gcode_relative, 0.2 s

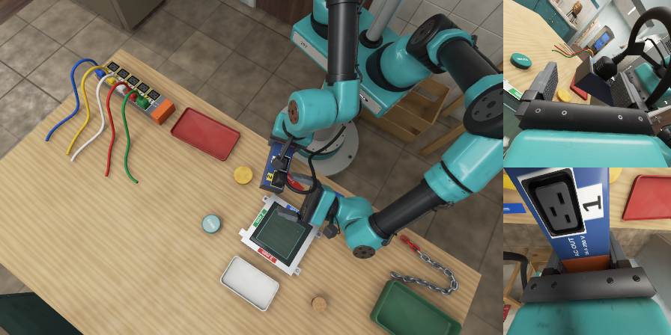R 579 136 172, 8 -15 -98, 55 -82 17, 55. L 669 252 176, 55 -81 18, -72 -36 59, 88. Camera 885 317 895, -25 -24 -94, -75 66 4

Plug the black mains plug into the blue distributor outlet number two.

T1 G91 G1 X0.0 Y0.0 Z0.0 A0.0 B0.0 C0.0 S44.8
T2 G91 G1 X0.2 Y0.2 Z0.6 A10.3 B-16.1 C2.1 S55.5
